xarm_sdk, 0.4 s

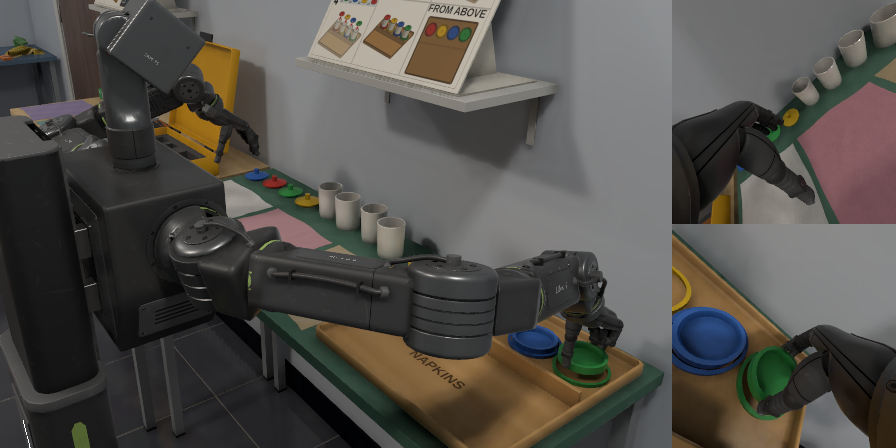R 586 -425 40, 0 0 -100, 100 0 0, 69, tips 13 0 105, 20 83 106, 5 81 105, -9 35 47, -18 35 43. L 415 404 182, 0 0 -100, -100 0 0, 81, tips 13 10 103, 18 -89 104, 3 -90 105, -11 -90 102, -24 -88 86. Base. Camera -224 -891 645, 53 74 -41, 81 -58 0
right.set_servo_cartesian([585.9, -424.6, 39.9, -179.8, -0.1, 90.0])
right.set_gripper_position(732)
right.move_thumb(13.2, 0.0, 105.0)
right.move_index(19.8, 82.7, 106.3)
right.move_middle(5.1, 81.3, 105.3)
right.move_ring(-8.7, 35.0, 47.1)
right.move_little(-18.3, 34.8, 42.7)
left.set_servo_cartesian([415.3, 403.7, 182.3, 179.9, 0.0, -90.0])
left.set_gripper_position(850)
left.move_thumb(12.6, 10.4, 103.3)
left.move_index(17.7, -89.1, 104.2)
left.move_middle(3.4, -89.6, 105.2)
left.move_ring(-10.5, -90.1, 102.1)
left.move_little(-23.7, -87.9, 85.7)
base.move(0.0, 0.0, 0.0)

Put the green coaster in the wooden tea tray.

right.set_servo_cartesian([585.6, -426.5, 28.6, -180.3, 0.0, 90.0])
right.set_gripper_position(577)
right.move_thumb(13.0, 11.6, 105.4)
right.move_index(19.6, 79.4, 107.2)
right.move_middle(6.1, 73.3, 105.3)
right.move_ring(-8.9, 35.1, 46.9)
right.move_little(-18.0, 34.8, 42.6)
left.set_servo_cartesian([415.2, 403.7, 182.3, 179.9, 0.0, -90.0])
